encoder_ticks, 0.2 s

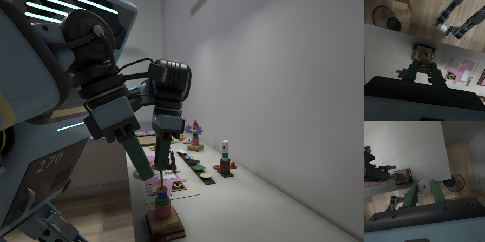R joints 125 61 -62 124 94 -97 40, 465 -254 229, 34 15 -93, 40 -92 0, 35. L joints 137 -3 -89 74 -67 93 -78, 457 -104 178, -15 -7 -99, -41 91 0, 33. Torso joints 335. Base. Camera 568 -563 359, -12 98 -17, 99 12 -2
3465,2739,1338,3457,3114,939,2500,35,3602,2010,1040,2885,1290,3103,1165,33,335,0,0,2048

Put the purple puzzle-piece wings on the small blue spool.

3467,2738,1339,3456,3116,938,2500,31,3597,2013,1015,2898,1291,3075,1165,29,334,0,0,2048
